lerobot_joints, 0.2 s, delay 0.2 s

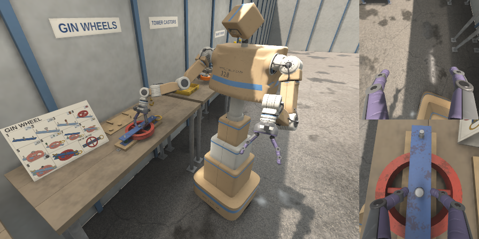R joints 53 0 29 45 23 -71 28, 616 -373 55, 42 11 -90, 27 -96 0, 43, tips 0 -30 146, 0 30 146. L joints 19 17 -5 120 17 -107 100, 462 374 163, 51 19 -84, 34 -94 0, 126, tips 0 75 146, 0 -74 147. Torso joints 589. Base. Camera 1070 548 678, -58 -64 -51, -73 68 -4
{"right_j1.pos": 53.3, "right_j2.pos": -0.1, "right_j3.pos": 29.2, "right_j4.pos": 45.1, "right_j5.pos": 23.4, "right_j6.pos": -71.0, "right_j7.pos": 27.9, "right_grip.pos": 34, "right_thumb_x.pos": 0.0, "right_thumb_y.pos": -29.6, "right_thumb_z.pos": 145.5, "right_index_x.pos": 0.0, "right_index_y.pos": 30.2, "right_index_z.pos": 146.3, "left_j1.pos": 18.8, "left_j2.pos": 17.4, "left_j3.pos": -5.5, "left_j4.pos": 119.7, "left_j5.pos": 16.9, "left_j6.pos": -106.9, "left_j7.pos": 99.9, "left_grip.pos": 100, "left_thumb_x.pos": 0.0, "left_thumb_y.pos": 74.6, "left_thumb_z.pos": 146.0, "left_index_x.pos": 0.0, "left_index_y.pos": -74.0, "left_index_z.pos": 146.6, "t1.pos": 589.1, "forward.pos": 0.0, "left.pos": 0.0, "turn_left.pos": 0.0}

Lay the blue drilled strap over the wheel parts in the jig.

{"right_j1.pos": 53.4, "right_j2.pos": -0.1, "right_j3.pos": 29.2, "right_j4.pos": 45.0, "right_j5.pos": 23.4, "right_j6.pos": -71.0, "right_j7.pos": 27.9, "right_grip.pos": 42, "right_thumb_x.pos": 0.0, "right_thumb_y.pos": -34.9, "right_thumb_z.pos": 145.7, "right_index_x.pos": 0.0, "right_index_y.pos": 35.4, "right_index_z.pos": 146.6, "left_j1.pos": 18.8, "left_j2.pos": 17.4, "left_j3.pos": -5.5, "left_j4.pos": 119.5, "left_j5.pos": 16.9, "left_j6.pos": -106.8, "left_j7.pos": 99.9, "left_grip.pos": 100, "left_thumb_x.pos": 0.0, "left_thumb_y.pos": 74.6, "left_thumb_z.pos": 146.0, "left_index_x.pos": 0.0, "left_index_y.pos": -74.1, "left_index_z.pos": 146.5, "t1.pos": 589.1, "forward.pos": -0.3, "left.pos": 0.0, "turn_left.pos": 0.0}
